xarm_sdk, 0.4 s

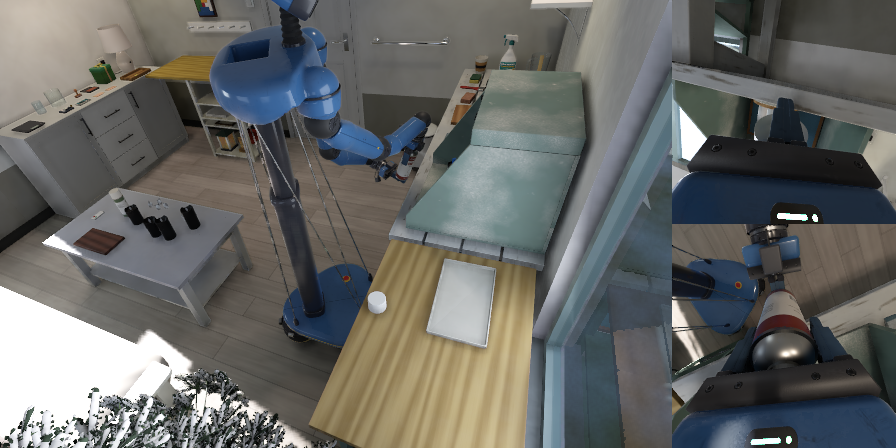R 475 223 985, -20 19 -96, 71 70 -1, 69. L 451 237 854, 66 -70 -29, 72 69 -2, 0. Base. Camera 65 -1308 1993, 0 75 -66, 99 -11 -12
right.set_servo_cartesian([475.0, 223.5, 985.5, -179.6, -16.2, 134.4])
right.set_gripper_position(626)
left.set_servo_cartesian([451.5, 237.1, 854.1, -176.1, 73.1, 137.3])
left.set_gripper_position(0)
base.move(0.0, 0.0, 0.0)

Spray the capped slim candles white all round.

right.set_servo_cartesian([468.0, 223.8, 965.0, -180.5, -16.3, 134.3])
right.set_gripper_position(601)
left.set_servo_cartesian([456.3, 236.6, 868.4, -179.5, 75.3, 133.7])
base.move(0.0, -0.1, 0.0)
